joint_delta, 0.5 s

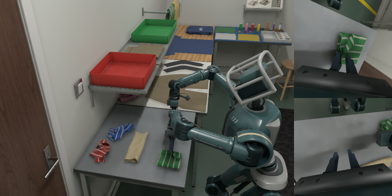R joints 104 54 -102 101 -70 80 -140, 457 -214 107, -4 24 -97, -9 97 24, 30. L joints 98 -5 -113 76 -83 103 -102, 436 26 36, 0 56 -83, 0 83 56, 18. Torso joints 298. Base. Camera 259 1213 1095, 22 -83 -51, -97 -24 -3

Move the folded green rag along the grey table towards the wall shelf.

R500500500500500499500500 L509495501495511495497500
